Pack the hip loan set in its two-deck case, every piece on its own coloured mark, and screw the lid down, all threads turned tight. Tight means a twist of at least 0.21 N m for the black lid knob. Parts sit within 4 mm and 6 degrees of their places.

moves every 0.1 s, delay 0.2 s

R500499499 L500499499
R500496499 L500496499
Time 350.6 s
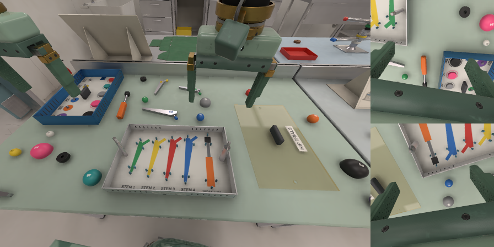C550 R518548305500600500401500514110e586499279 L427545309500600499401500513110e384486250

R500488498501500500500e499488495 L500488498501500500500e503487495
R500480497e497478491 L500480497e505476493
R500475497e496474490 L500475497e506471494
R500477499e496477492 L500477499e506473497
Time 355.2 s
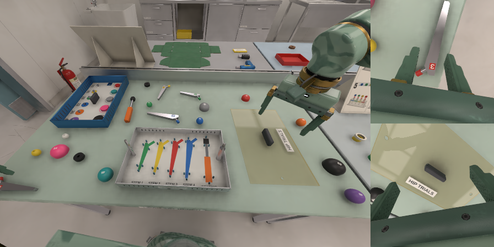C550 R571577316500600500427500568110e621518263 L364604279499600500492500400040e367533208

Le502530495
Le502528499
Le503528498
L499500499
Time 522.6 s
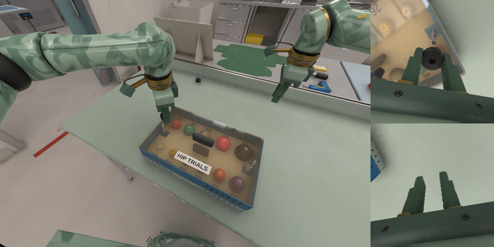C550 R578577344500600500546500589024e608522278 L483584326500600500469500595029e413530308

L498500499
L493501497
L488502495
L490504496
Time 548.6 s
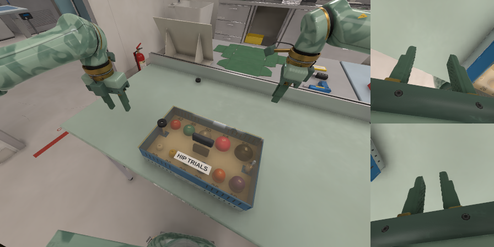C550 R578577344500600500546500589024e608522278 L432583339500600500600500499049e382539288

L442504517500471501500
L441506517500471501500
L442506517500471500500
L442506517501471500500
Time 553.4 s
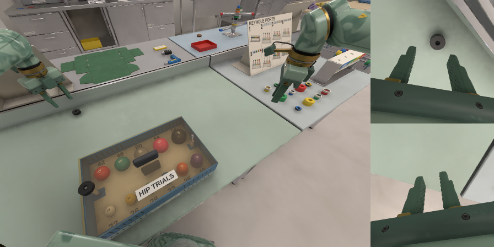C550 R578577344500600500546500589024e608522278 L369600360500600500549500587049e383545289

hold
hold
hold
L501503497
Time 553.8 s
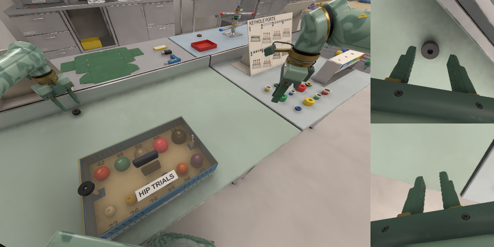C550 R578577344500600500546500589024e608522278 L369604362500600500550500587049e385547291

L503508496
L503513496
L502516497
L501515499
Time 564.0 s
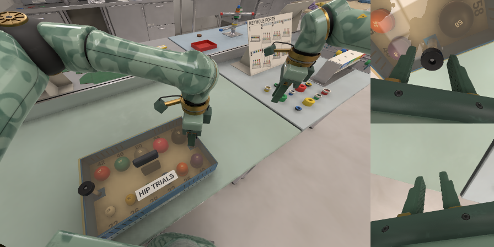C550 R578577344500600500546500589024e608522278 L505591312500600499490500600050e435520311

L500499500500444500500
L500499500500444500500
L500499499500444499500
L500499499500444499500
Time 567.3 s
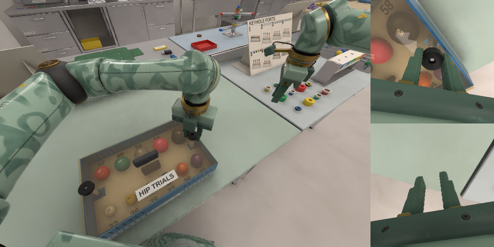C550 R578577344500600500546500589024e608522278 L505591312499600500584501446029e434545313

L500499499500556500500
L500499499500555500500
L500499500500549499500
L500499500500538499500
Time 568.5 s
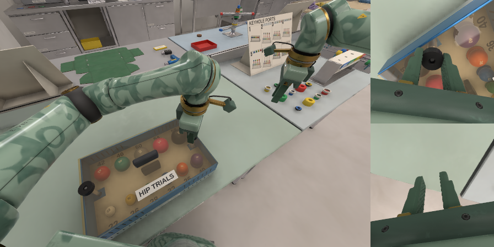C550 R578577344500600500546500589024e608522278 L505591312500600501490501400048e435554312

L500499500500444499500
L500500499500443499500e497481502
L500500499500444500500
L500499500500444500500
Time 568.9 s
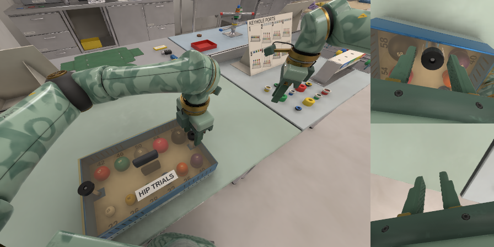C550 R578577344500600500546500589024e608522278 L505591312500600501568501427050e433545313

L500498500500444500500
L500499499500444499500
L500500499500444499500e500483499
L499500500500444500500
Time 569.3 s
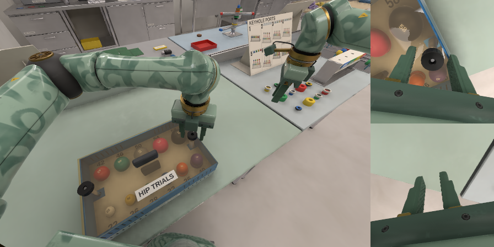C550 R578577344500600500546500589024e608522278 L505591312499600500600501503050e433535313

L500499499500444500500
L500499499500444500500
L500499499500444500500
L500499500499444499500
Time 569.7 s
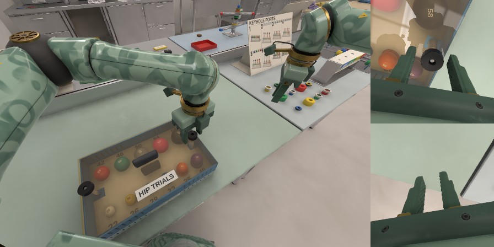C550 R578577344500600500546500589024e608522278 L505591312499600501556500583050e434526312

L500499500499444499500
L500499499500444500500
L500499499500444500500
L500499499500444500500
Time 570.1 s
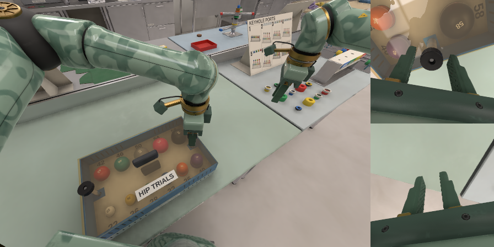C550 R578577344500600500546500589024e608522278 L505591312499600500475500597050e435517310

L499500499499444500500
L500500499499444500500
L500499500500444500500
L500499500500444500500
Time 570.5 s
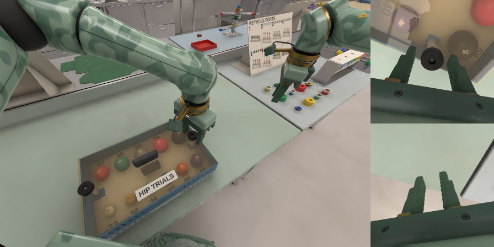C550 R578577344500600500546500589024e608522278 L505591312500600499416500555050e439508307

L499499499500444500500
L500499499500448500500
L500499499500467500500
hold
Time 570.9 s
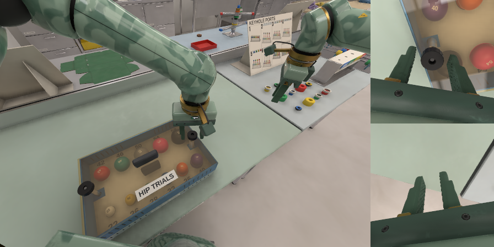C550 R578577344500600500546500589024e608522278 L505591312500600499406500465050e443499302

hold
hold
L500500500500504500460
L500500500500523500460
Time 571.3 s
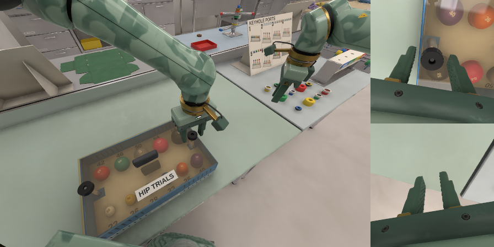C550 R578577344500600500546500589024e608522278 L505591312500600499410500456050e444498302

L500500499500544499460
L500500499500554499490
L499500499500556500490
L499499499500556500490
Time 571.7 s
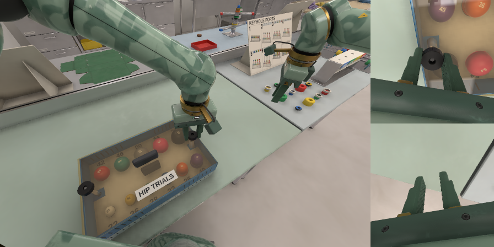C550 R578577344500600500546500589024e608522277 L505591312500600499400500498030e440504305

L499499499500556500500
L499499500500556500500
L499499500500556499500
L499499500500555499500
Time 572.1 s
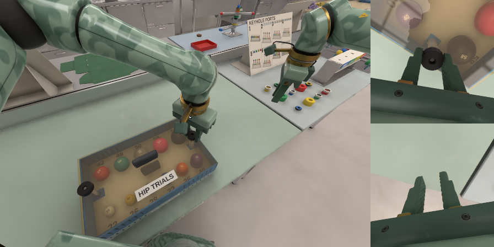C550 R578577344500600500546500589024e608522277 L505591311499600499432500574030e436514309

L499499500500555500500
L499499500501556500500
L499499500501556500500
L499499500500556500500
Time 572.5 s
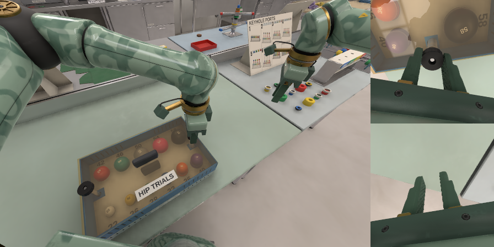C550 R578577344500600500546500589024e608522278 L505591312500600500520500598030e434523312

L499499500500556500500
L499499500500555500500
L499499500501555500500
L500499500501556499500
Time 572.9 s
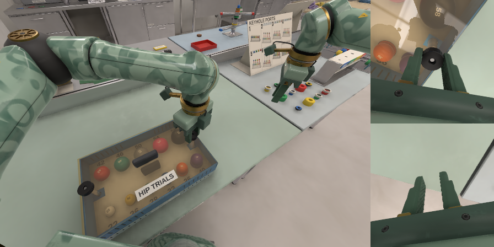C550 R578577344500600500546500589024e608522278 L505591311500600500580501560030e433532313

L500499500500556499500
L500499500500556500500
L500499500500556500500
L500499499501556499500
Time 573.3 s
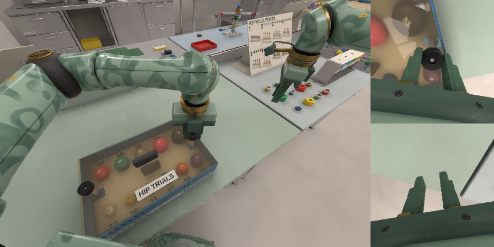C550 R578577344500600500546500589024e608522278 L505591311500600499598500481030e433541313

L500499499501556499500
L500499499500556500500
L500499499500556500500
L500499499500554500500
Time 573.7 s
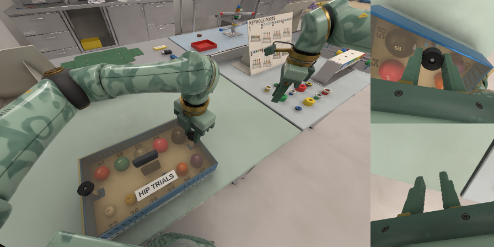C550 R578577344500600500546500589024e608522278 L505591311500600500551500414030e434549313

L500500499500549500500
L500499499500531499500
hold
hold
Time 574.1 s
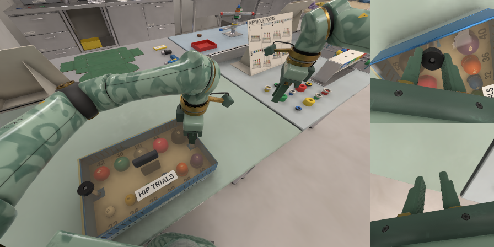C550 R578577344500600500546500589024e608522278 L505591311500600500476500403030e435555312

hold
L500499499500476500520e499494501
L500499499500453500500
L500499499500444500500
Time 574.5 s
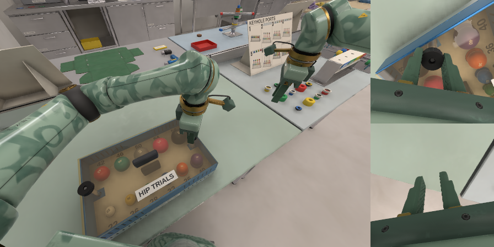C550 R578577344500600500546500589024e608522278 L505591311500600500489500401047e435555312

L500500499499444500500
L500500500499444500500
L500499500500444500500e497481501
L500499499500444500500
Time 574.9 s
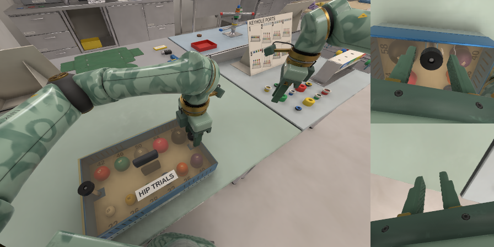C550 R578577344500600500546500589024e608522278 L505592311500600499558500419050e433545313

L500499499500444500500
L499499500499443500500
L500499500499444500500
L500499499500444500500
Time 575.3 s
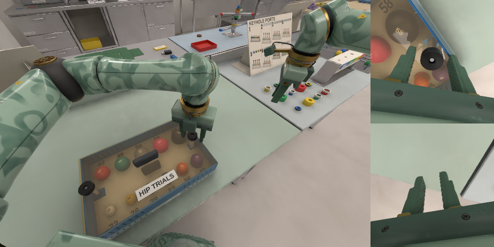C550 R578577344500600500546500589024e608522278 L505592312500600499600500500050e433537313

L500499499500444500500
L500499499499444500500
L500499499499444500500
L500499500500444500500
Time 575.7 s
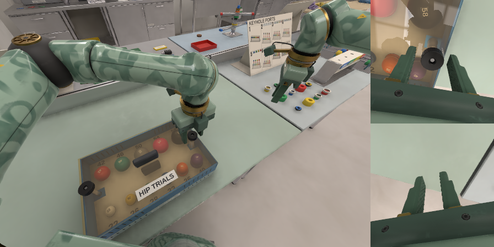C550 R578577344500600500546500589024e608522278 L505592312500600500574500568050e433527312

L500499500500444500500
L500499499499444500500
L499500499499444500500
L500500499499444500500
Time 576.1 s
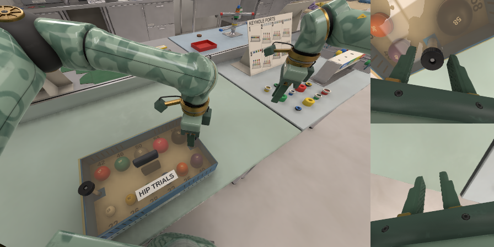C550 R578577344500600500546500589024e608522278 L505592312500600500499500600050e435518311

L500499500499444500500
L500499500500443500500
L499499499500444500500
L500499499500444500500
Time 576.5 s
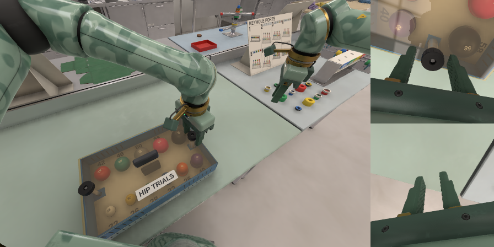C550 R578577344500600500546500589024e608522278 L505592312500600500424501565050e438509308

L500499499499444500500
L500499500499444500500
L500499500500448500500e508488493
L500500499500467500500
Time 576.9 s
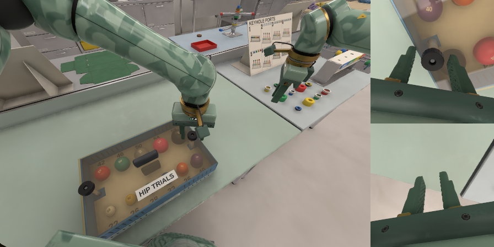C550 R578577344500600500546500589024e608522278 L505592312500600500401500486050e443500303

hold
hold
hold
L500499499500513500460
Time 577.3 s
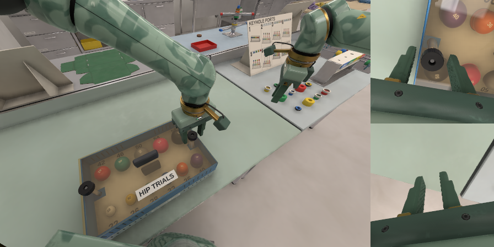C550 R578577344500600500546500589024e608522278 L505592312500600500414500449050e444499302

L500499500500535500460
L499499500501550500460
L500500501501556500500
L500500500500557500500
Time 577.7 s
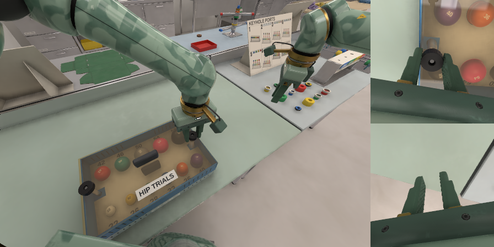C550 R578577344500600500546500589024e608522278 L505592311500600500400500490030e441504305

L500499500500556499500
L500499500500556499500
L500499500500555499500
L500499500500555499500
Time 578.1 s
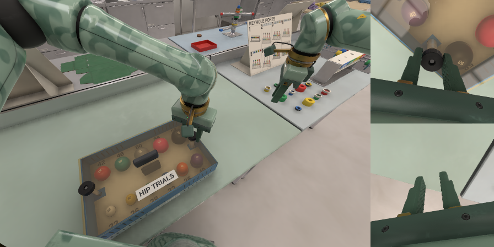C550 R578577344500600500546500589024e608522278 L505592311500600500427500568030e436514309

L500499500500556499500
L500499500500556500500
L500499499500555500500
L500499499500555500500
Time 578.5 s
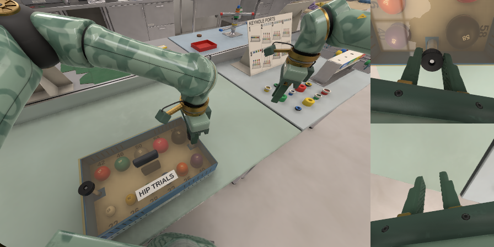C550 R578577344500600500546500589024e608522278 L505592312500600499491500600030e434523312

L500499499500556500500
L500499499500556499500
L500499499500556499500
L500499498501556499500
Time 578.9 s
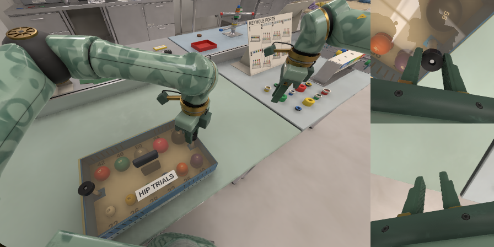C550 R578577344500600500546500589024e608522278 L505592312499600500568501574030e433532313

L499499498501556499500
L499499498500556500500
L499499499500556500500
L499499499500549500500
